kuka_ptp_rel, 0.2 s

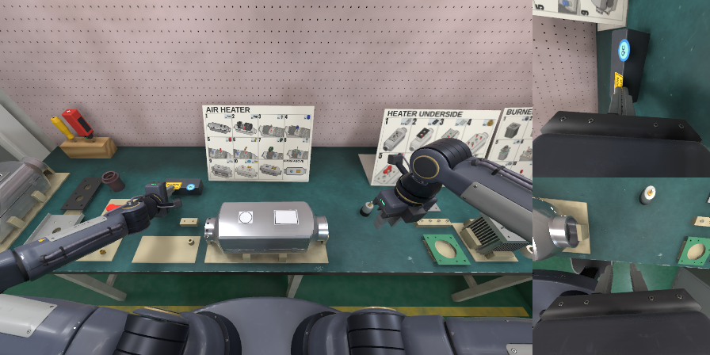R joints 96 28 111 116 -45 85 18, 319 -309 192, 0 0 -100, 17 -99 0, 30. L joints 80 55 66 120 -155 31 -4, 532 359 58, 85 -1 -52, -52 0 -85, 0. Torso joints 516. Base. Head 0 49. Camera 49 1 677, 66 0 -75, 0 -100 0

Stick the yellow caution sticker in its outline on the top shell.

R: PTP_REL {A1 0.04, A2 0.00, A3 0.05, A4 0.04, A5 0.00, A6 -0.01, A7 0.03}
L: PTP_REL {A1 -5.99, A2 -8.67, A3 -5.19, A4 -2.54, A5 15.91, A6 -4.66, A7 -5.42}
L: GRIP(0.4)
